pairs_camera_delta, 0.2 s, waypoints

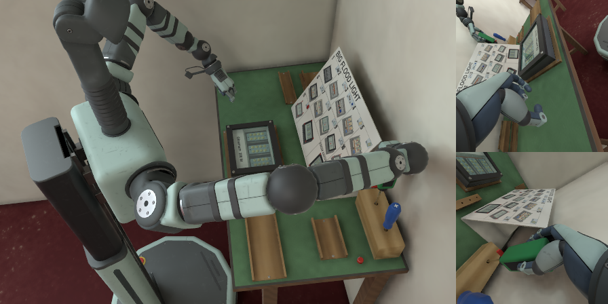R 407 40 1029, 22 59 78, 1 -80 60, 36, tips 8 11 104, 18 59 105, 3 60 106, -11 61 102. L 0 -200 1483, 27 55 79, -59 -55 59, 20, tips 14 -17 90, 14 -62 91, 5 -37 62, -8 -34 56. Base. Camera 1869, -8 -63 -77

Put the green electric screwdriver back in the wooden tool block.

R: position x=+1 y=+10 z=+11 grip=-15 thumb thumb_x=+2 thumb_y=+28 thumb_z=-6 index index_x=-1 index_y=-14 index_z=-4 middle middle_x=+0 middle_y=-10 middle_z=-3 ring ring_x=+0 ring_y=-3 ring_z=-1 | L: position x=+0 y=+0 z=+0 thumb thumb_x=+0 thumb_y=+0 thumb_z=+0 index index_x=+0 index_y=+0 index_z=+0 middle middle_x=+0 middle_y=+0 middle_z=+0 ring ring_x=+0 ring_y=+0 ring_z=+0 | base forward=+0 left=+0 turn_left=+0.0
